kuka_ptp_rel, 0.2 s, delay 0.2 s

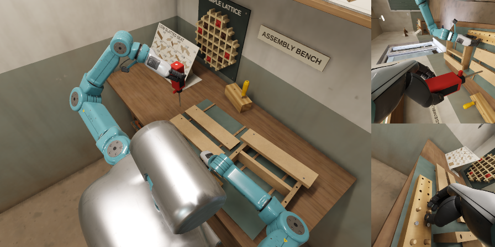R joints 74 3 -88 101 49 -62 32, 361 155 65, 0 0 -100, 37 93 0, 17, tips 15 31 124, 24 63 126, 6 62 125. L joints 119 96 -61 115 124 -76 -73, 379 382 451, 79 5 -62, -7 100 0, 36, tips 16 -21 124, 24 -72 126, 6 -71 125. Torso joints 315. Base. Camera -1 -179 959, 38 51 -77, 80 -60 0

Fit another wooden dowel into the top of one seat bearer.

R: GRIP(8.1)
R: SET_thumb({thumb_x 0.0, thumb_y 4.2, thumb_z 0.0})
R: SET_index({index_x 0.0, index_y -6.1, index_z 0.0})
R: SET_middle({middle_x 0.0, middle_y -5.1, middle_z 0.0})
L: GRIP(20.4)
